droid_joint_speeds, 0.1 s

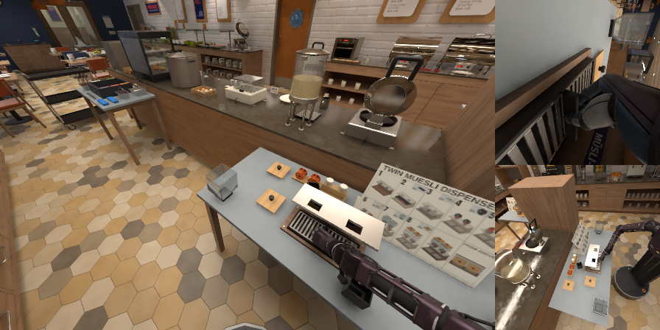R joints 28 53 -68 91 -5 -20 2, 509 -238 47, 65 -36 -67, 40 91 -10, 6, tips 15 33 105, 18 53 108, 4 51 106, -9 34 55, -18 33 49. Torso joints 730. Base. Head 10 41. Camera 134 11 720, 75 13 -65, 17 -99 0

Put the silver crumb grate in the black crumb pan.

[0.09, 0.14, -0.07, 0.28, 0.14, -0.17, -0.04, 0.86, 0.000, -0.020, 0.003, -0.012, 0.025, 0.001, -0.001, 0.026, -0.001, 0.000, 0.000, 0.000, 0.000, 0.000, 0.000, 0.000, 0.000, 0.000, 0.00, 0.00, 0.00]
